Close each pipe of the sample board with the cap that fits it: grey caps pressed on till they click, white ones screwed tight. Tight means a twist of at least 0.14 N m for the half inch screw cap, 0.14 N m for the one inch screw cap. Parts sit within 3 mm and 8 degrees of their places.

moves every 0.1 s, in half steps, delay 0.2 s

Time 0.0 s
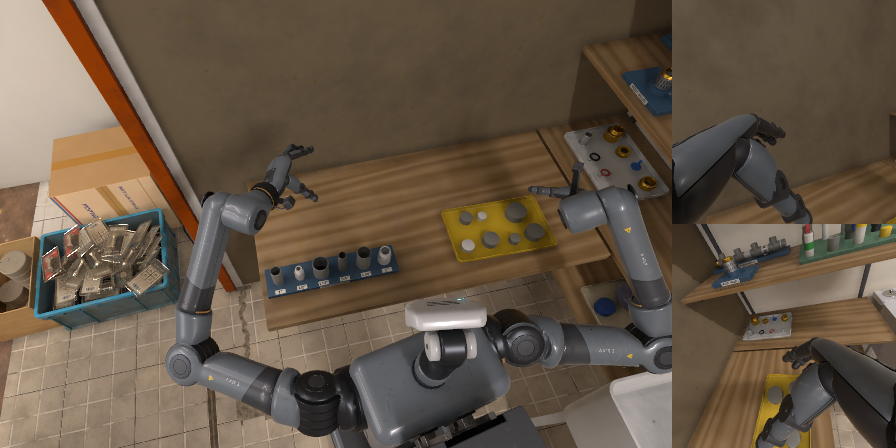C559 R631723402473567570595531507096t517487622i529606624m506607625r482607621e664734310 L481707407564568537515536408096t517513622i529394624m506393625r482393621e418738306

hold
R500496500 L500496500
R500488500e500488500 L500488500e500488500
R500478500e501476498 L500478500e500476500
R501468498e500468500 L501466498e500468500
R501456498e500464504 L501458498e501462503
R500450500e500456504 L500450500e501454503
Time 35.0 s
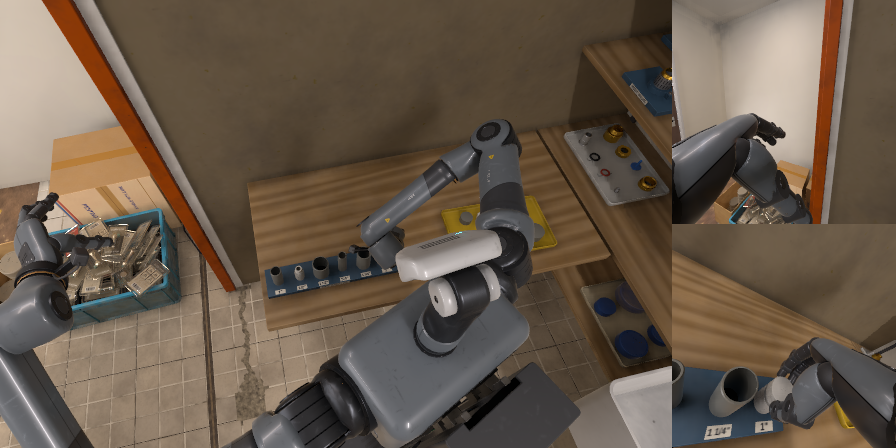C559 R531781393500600500548500588031t516523623i526571625m506571624r487540564e584688409 L385659346513568572580536452096t517513622i529394623m506393625r482393621e423691234

R501500498500608500500t504533488i498480494m500484494r500500497
R501500498500606500500t504529490i499483495m500485495r500500497
R502500496499606502500t503525492i499485496m500488496r500500497
R502500496499606502500t503522493i499486496m500489496
R501500498499606502500t502520495i499486497m500490497r500501498
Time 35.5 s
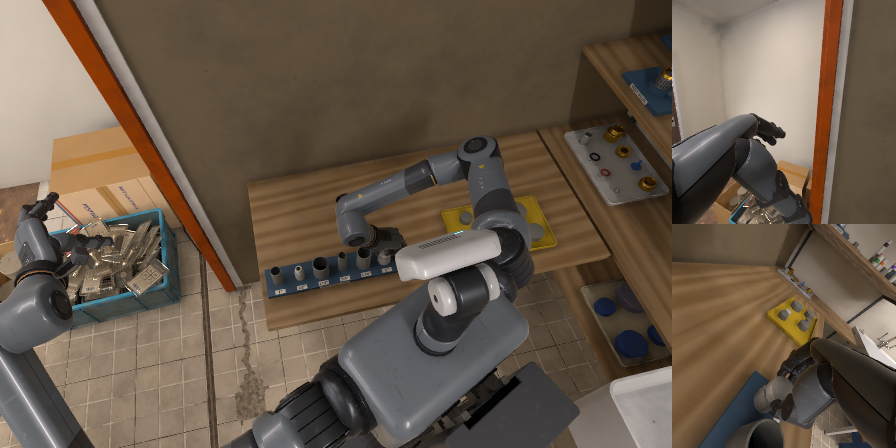C559 R531781393500600500600500496031t517523623i526572625m506571624r487540559e581699407 L385659346513568572580536452096t517513622i529394623m506393625r482393621e423691234

R501500498499606502500t501520495i499487497m500491497
R501500498499606502500t501522494m500490497r500501499
R501500498499606502500r500501499
R501500498499608502500t501527492i499485496m500489496r500501499
R501500498500606500500t502529491i499484496m500488496r500501499
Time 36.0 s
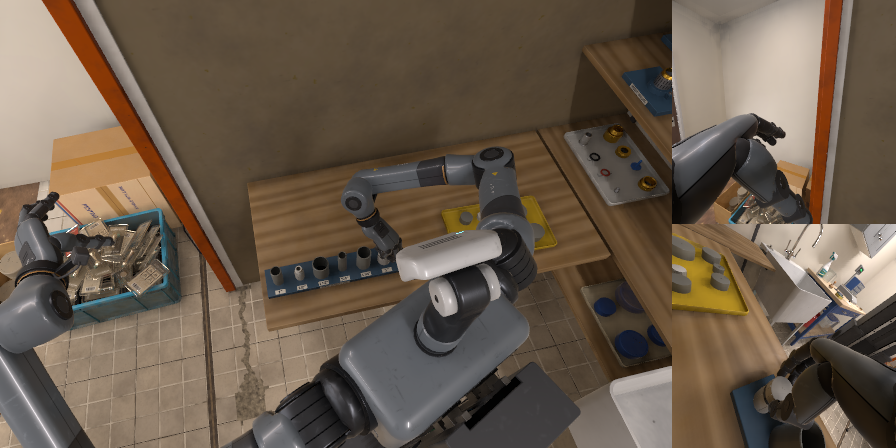C559 R532781393500600500559500419032t517522623i526571625m506570624r487542557e593703404 L385659346513568572580536452096t517513622i529394623m506393625r482393621e423691234

R501500498502606501500t502530490i499483495m500487495e575482474
R501500498501598503500
R500500500499562502500m500487496
Ri499484496
Rt504529491i499485496
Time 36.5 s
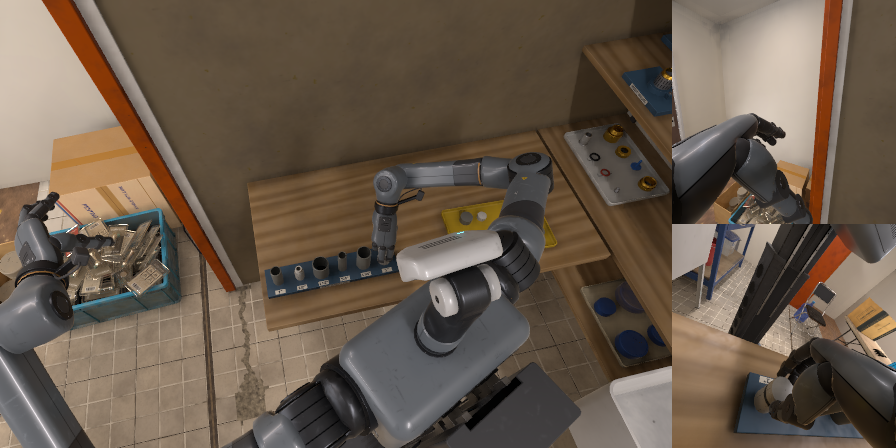C559 R532781392500600500476500403031t515523623i526570624m506571624r486542556e610700398 L385659346513568573580536452096t517513622i529394623m506393625r482393621e423691234

Rt504527492m500488496
Rt503520495i499489497m500491497
R500498500502496501500t500507499i500496499m500497499
R500498500502492501500t499500500i500501500m500501500
R500500500500484500500t499499500i500501500m500501500
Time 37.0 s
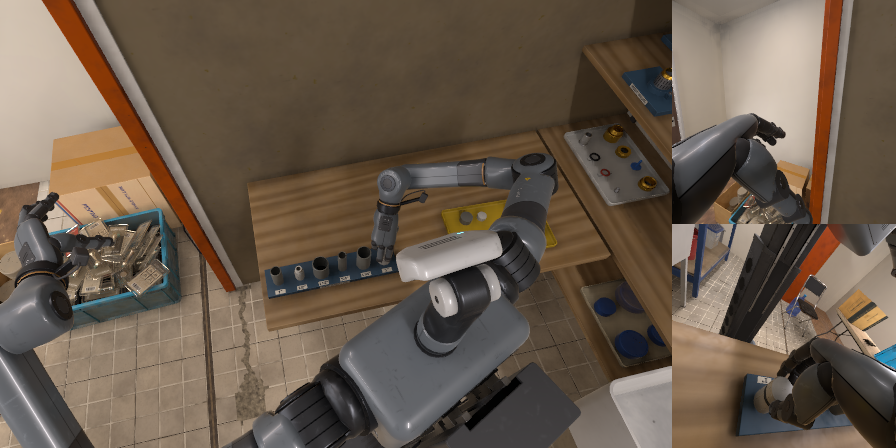C559 R532781393500600500475500403033t516522624i526571625m506571624r486542556e610700398 L385659346513568572580536452096t517513622i529394623m506393625r482393621e423691234

R498500499500470500500t499499500i500501500m500502500
R498500499500438500500t500498500i500502500m500502500
R500500500501408498500t500495499i500505500m500505500r500499502
R498500499501394498500t501496499i500503500m500504500r500499505
R498500499501392498500t501498500m500502500r500500506
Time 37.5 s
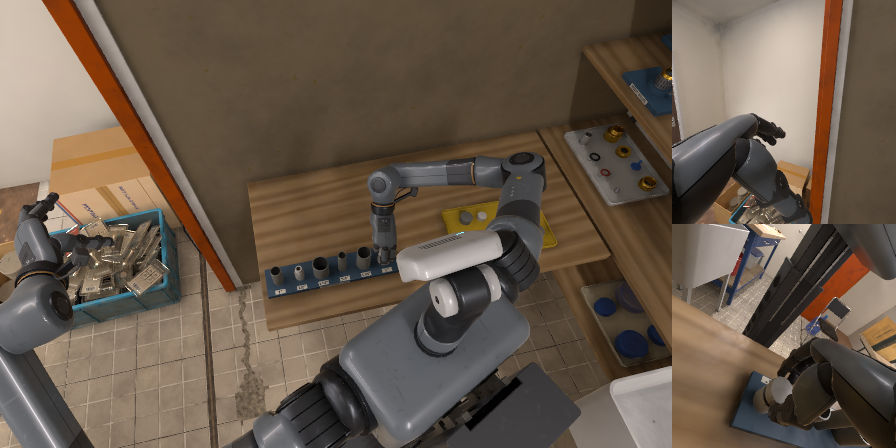C559 R532781393499600500520500402040t516518624i526575625m506575624r487542557e601703401 L385659346513568572580536452096t517513622i529394623m506393625r482393621e423691234

R500500500501392498500r500499506 L500500500
R501498498501392498500t500501500r500499505
R501494498501392498500t500501500r500499504
R500492500503392499500e453462517
R498494499503390499500e458452517
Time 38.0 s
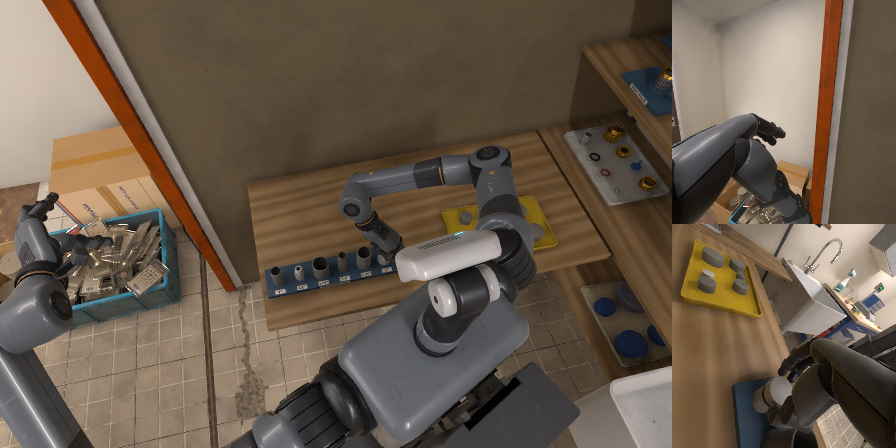C559 R532781392499600499593500465044t517516623i526576625m506577624r487540566e586701406 L385659346513568572580536452096t517513622i529394623m506393625r482393621e423691234

R498496499501392498500
R498500499501392498500
R498504499501394498500
R500504500500394500500
R502504501502394501500
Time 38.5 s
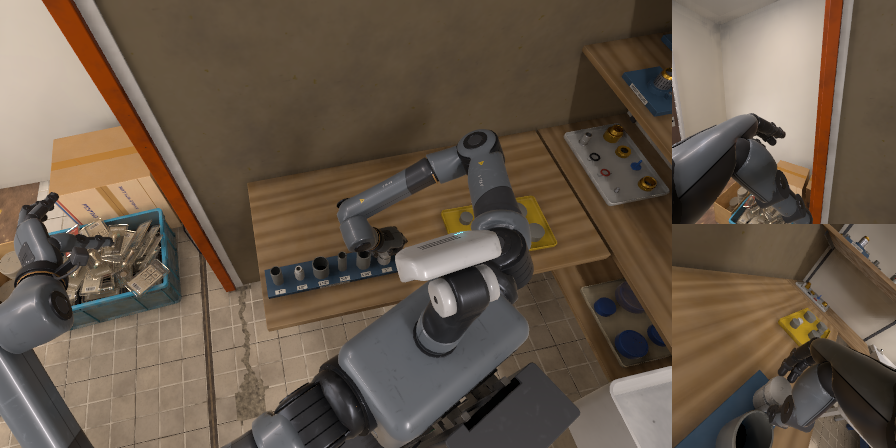C559 R531781392500600499579500561043t517517623i526576625m506577624r487540566e580691409 L385659346513568572580536452096t517513622i529394623m506393625r482393621e423691234

R501502498502394501500e528446501
R501500498500394500500
R501500498500392500500
R503500499500400500500
R503498499500438500500
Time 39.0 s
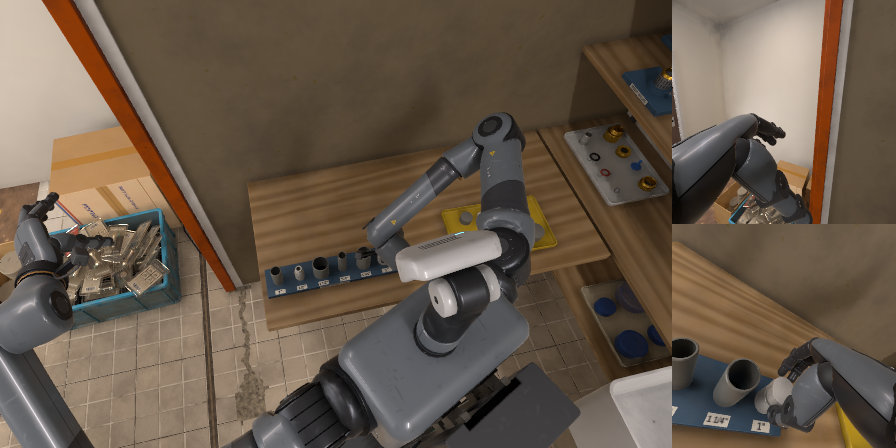C559 R531782392500600499481501598043t517517623i526576625m506577624r487540566e589677408 L385659346514568573580535452096t517513622i529394623m506393625r482393621e423691234

hold
R500500500500498500500
hold
Rt500502500i500497500m500497500
R502500501500504500500t500505500i500495500m500495500
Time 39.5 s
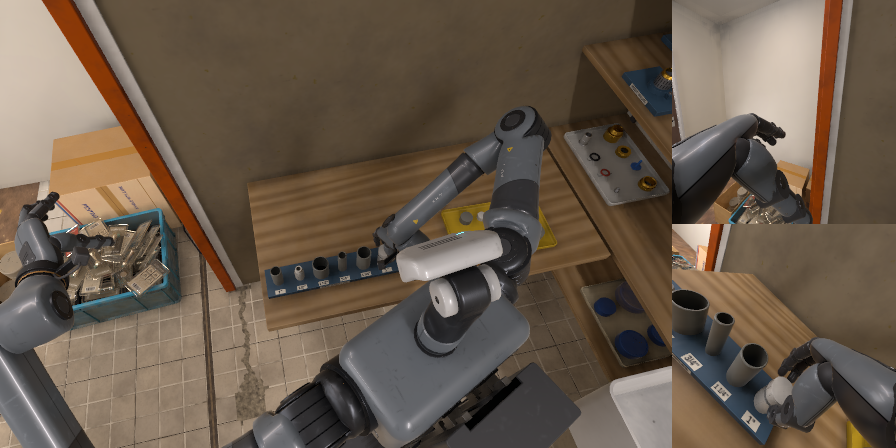C559 R531781392500600500463500593043t517517623i526576625m506577624r487540566e596673406 L385659346513568572580536452096t517513622i529394623m506393625r482393621e423691234

R502500501500508500500i500495500 L503498499
R502500501500518500500t500504500i500495500m500495500
R500500500500532500500t500499500i500499500m500499500
R500502500500562500500t501515497i499492498m500493498r500500499
R500502500500590500500t503532490i499484495m500486494r500500497
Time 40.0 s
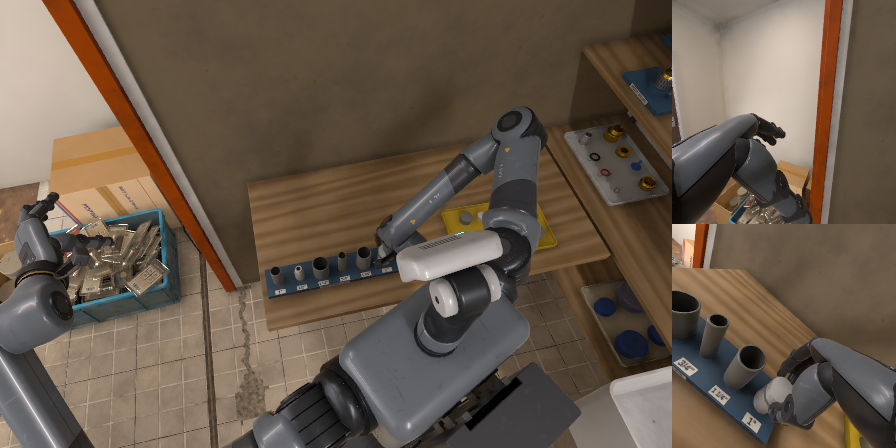C559 R531781392500600500476500597035t516520624i526572625m506572625r487540566e593675407 L385659346513568572580536452096t517513622i529394623m506393625r482393621e423691234

R500500500500604500500t505541483i498479493m500481492
R500500500500608500500r500500497e449550506
R503500499500606500500t506540483i498477493m500480492r500500497 L502500501
R503500499500608500500t506539484i498478493r500500497
R503500499500606500500t505535486i498479494m500481493r500500497
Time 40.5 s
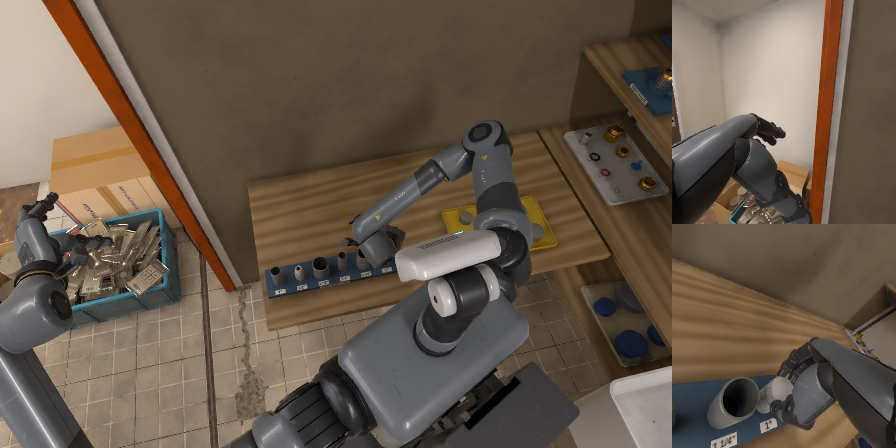C559 R531781393500600500565500576031t516524623i526571624m506571624r487541562e580688409 L385659346513568572580536452096t517513622i529394623m506393625r482393621e423691234

R503500497499606502500t504531489i499482495m500484495r500500497
R503500497499606502500t504527491i499484496m500486496
R503502497497606501500t503525493i499485497m500487496r500501498
R502502496497604501500t502522494i499487497m500489497 L502498496
R502500496500606500500t501521495m500490497r500501499
